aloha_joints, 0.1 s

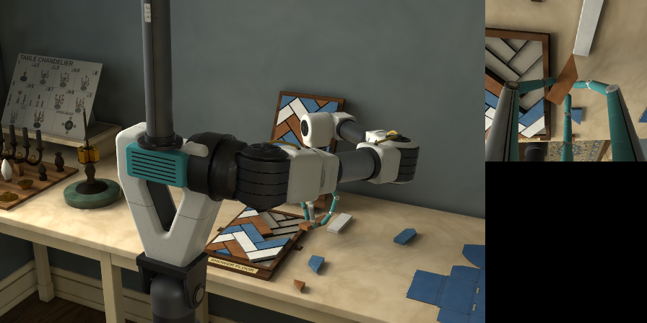R joints 82 32 -88 77 -97 91 -20, 574 -127 61, -7 -8 -99, -41 -91 10, 35, tips 0 -30 199, 15 14 198, -15 14 197. Torso joints 392. Base. Camera -945 -665 916, 82 42 -38, 46 -89 0
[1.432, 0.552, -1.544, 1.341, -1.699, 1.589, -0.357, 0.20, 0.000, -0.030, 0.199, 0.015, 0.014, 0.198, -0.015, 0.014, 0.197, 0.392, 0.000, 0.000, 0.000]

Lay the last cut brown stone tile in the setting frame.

[1.419, 0.464, -1.552, 1.407, -1.692, 1.643, 0.010, 0.12, 0.000, -0.016, 0.196, 0.009, 0.006, 0.195, -0.009, 0.006, 0.195, 0.392, 0.000, 0.000, 0.000]
